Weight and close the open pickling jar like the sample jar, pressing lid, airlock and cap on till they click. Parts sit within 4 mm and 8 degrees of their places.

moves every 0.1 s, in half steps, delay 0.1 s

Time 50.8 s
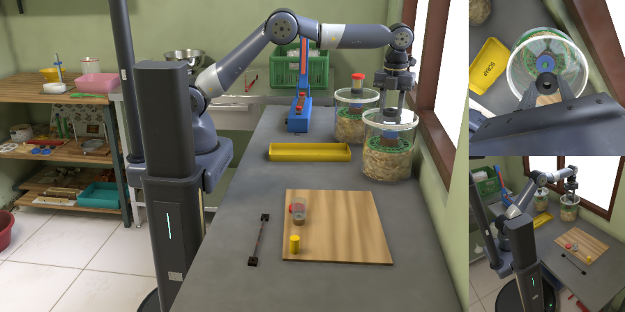C524 R616619572500600500584500445040e532551584

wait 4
R497498500
R496498498
hold
hold
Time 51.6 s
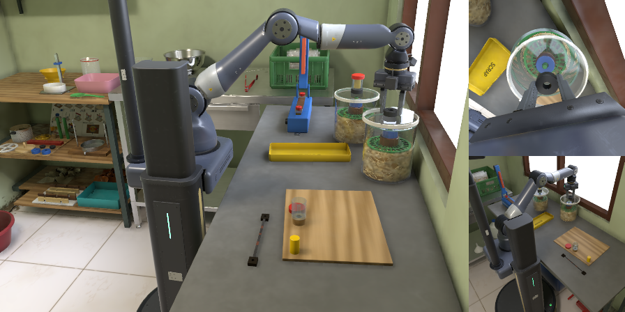C524 R616619571500600500584500445040e532551584

hold
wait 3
R504504512502500499500
R510510520505500496500
R509512518505500496500
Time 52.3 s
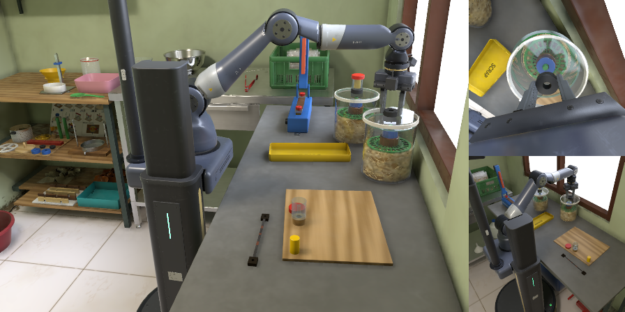C524 R617620573501600502584500445040e533552584

R504510512503500498500
R502506509
R502502506
R501500504
